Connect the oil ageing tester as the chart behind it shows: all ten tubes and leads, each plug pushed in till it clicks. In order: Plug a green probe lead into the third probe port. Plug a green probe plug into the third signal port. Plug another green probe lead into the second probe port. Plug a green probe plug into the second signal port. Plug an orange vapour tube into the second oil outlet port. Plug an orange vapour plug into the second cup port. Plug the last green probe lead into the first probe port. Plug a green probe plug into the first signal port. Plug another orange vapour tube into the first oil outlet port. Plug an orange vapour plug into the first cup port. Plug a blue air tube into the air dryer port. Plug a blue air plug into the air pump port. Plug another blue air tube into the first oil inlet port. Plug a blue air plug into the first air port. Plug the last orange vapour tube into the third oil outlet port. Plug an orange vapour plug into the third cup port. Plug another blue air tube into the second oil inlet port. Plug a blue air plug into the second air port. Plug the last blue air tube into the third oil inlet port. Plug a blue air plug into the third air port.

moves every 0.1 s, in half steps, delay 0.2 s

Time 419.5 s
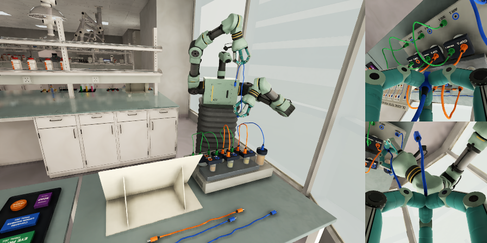C519 R596501537540591513587458528000t500491633i506504633m494503633e525481569 L595580524450585488581552528008t500512632i509494632m489493632e680570544

hold
hold
hold
hold
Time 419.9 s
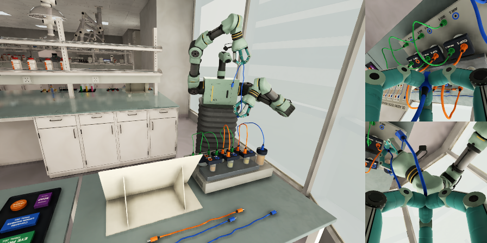C519 R596501536540591513587458528000t500491633i506504633m494503633e525481569 L595580523450586488581552528008t500512632i509494632m489493632e680570544

hold
hold
hold
hold
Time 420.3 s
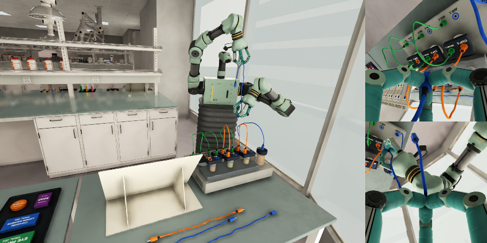C519 R596501536540591513587458528000t500491633i506504633m494503633e525481569 L595580523450586488581552528008t500512632i509494632m489493632e680570544

hold
hold
hold
hold
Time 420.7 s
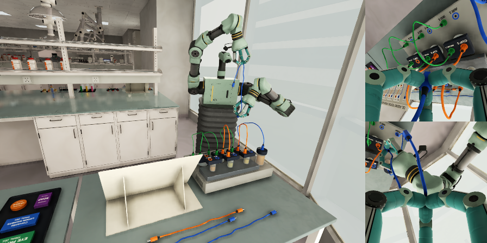C519 R596501536540591513587458528000t500491633i506504633m494503633e525481569 L595580523450586488581552528008t500512632i509494632m489493632e680570544

hold
hold
hold
R494508498 L503498490501500496500
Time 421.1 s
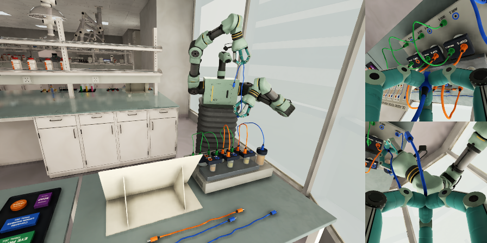C519 R596501536540591513587458528000t500491633i506504633m494503633e525481569 L595580523450586488581552528008t500512632i509494632m489493632e680570544

R487520487 L508502473502500491500
R479544469500502500500 L517506442503500482500
R469566451500504500500 L525512415504502475500
R462584438 L532514393506502469500
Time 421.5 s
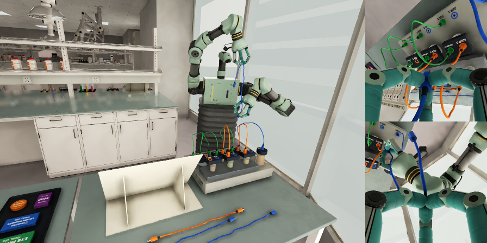C519 R595503535540591513587458528000t500491633i506504633m494503633e523482568 L596581521452587488582550528008t500512632i509494632m489493632e680568544

R457592431500506500500 L535516383507502465500
R457594431 L537516380505500464500
R457594431498506499500 L536518381505500464500
R458594433 L535530393503500467500
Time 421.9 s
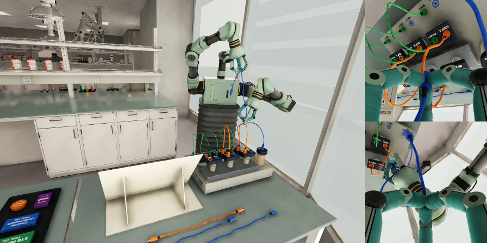C519 R590516525540591512587458525000t500491633i506504633m494503633e516490561 L601584504467594492590534528008t500512632i509494632m489493632e675557540

R458596433500506500500 L530548412504500472500
R458596430500506500500 L519576439
R458596430500506500500 L512598461500500490500
R459596428 L501606478
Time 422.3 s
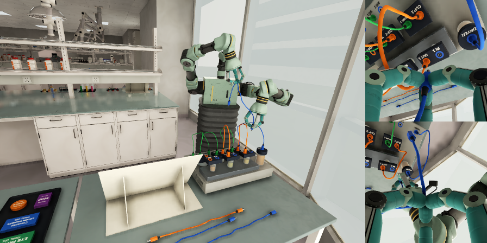C519 R583531513541591511588458523000t500491633i506504633m494503633e511499555 L607590487483598496594517529008t500512632i509494632m489493632e666551536

R460594431500504500500 L494598488
R460592434500506500500 L489574494
R462586438 L488548499
R468570450 L490524500
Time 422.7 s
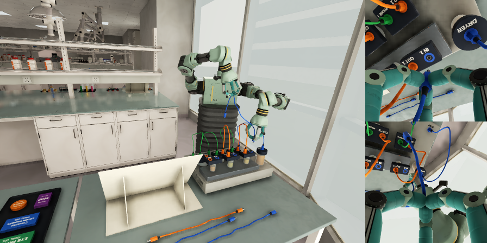C519 R577547501541591510588458521000t500491633i506504633m494503633e508508549 L608606483486599496595515529008t500512632i509494632m489493632e663560536

R477550465 Lt500489492i477509480m524508479
R488528483
hold
R499502502500502500500
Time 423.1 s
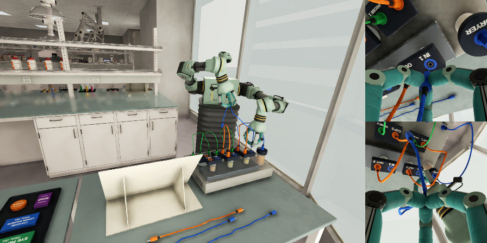C519 R572558492541591509589458519000t500491633i506504633m494503633e508515546 L606611482486599496595515529008t500512632i509494632m489493632e662562536

hold
hold
hold
hold
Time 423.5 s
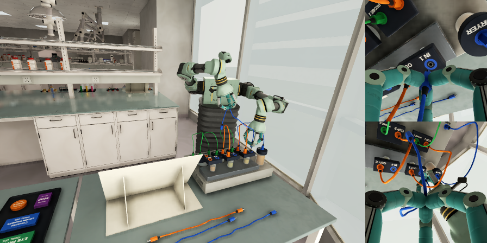C519 R571559492541591509589458518000t500491633i506504633m494503633e508515546 L606611482486599495595515529008t500512632i509494632m489493632e662562536

R502498504
R504496505 L502496504
R505496506
R504496505
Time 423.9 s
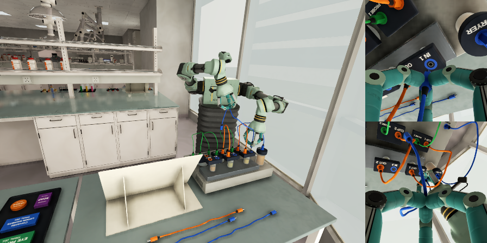C519 R571560492542591509589458518000t500491633i506504633m494503633e508515546 L606611482486599496595515529008t500512632i509494632m489493632e662562536

hold
L500496503
hold
hold
